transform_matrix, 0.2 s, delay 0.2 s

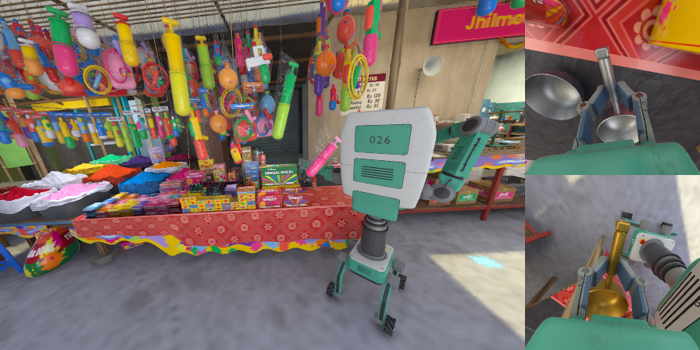R 349 -131 349, 0 0 -100, -100 0 0, 14. L 377 856 112, 0 0 -100, -91 41 0, 15. Base. Camera -1304 -235 829, 66 69 -31, 70 -71 -8
right matrix: 0.000 -1.000 0.005 0.349 -1.000 0.000 0.001 -0.131 -0.001 -0.005 -1.000 0.349; gripper: 0.014
left matrix: -0.411 -0.912 -0.003 0.377 -0.912 0.411 -0.002 0.856 0.003 0.002 -1.000 0.112; gripper: 0.015
base: 0.000 0.000 0.000

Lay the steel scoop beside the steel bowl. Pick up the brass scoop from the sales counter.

right matrix: 0.000 -1.000 0.004 0.349 -1.000 0.000 0.004 -0.131 -0.004 -0.004 -1.000 0.350; gripper: 0.000
left matrix: -0.404 -0.915 -0.004 0.376 -0.915 0.404 -0.002 0.859 0.003 0.003 -1.000 0.082; gripper: 0.000
